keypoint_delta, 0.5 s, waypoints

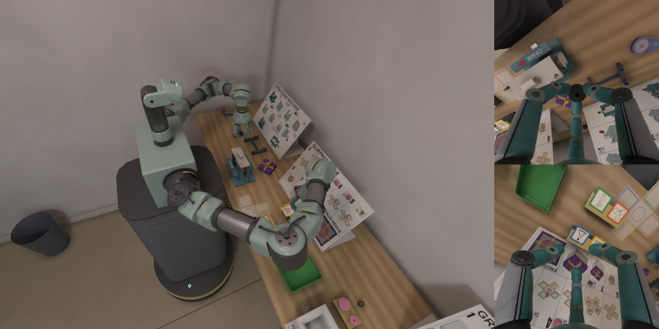R 261 787 468, 0 100 0, -39 0 92, 44, tips 0 -30 146, 26 15 147, -26 15 147. L 4 803 934, 0 100 0, -39 0 92, 19, tips 0 19 145, 15 -9 145, -14 -8 145. Base. Camera 1008, 3 75 66, 100 -4 0

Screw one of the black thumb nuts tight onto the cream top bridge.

R500500499502501496499501505t500501500i500500500m500500500 L493531454490499499509499499t500471482i469522472m532522472 B500500500
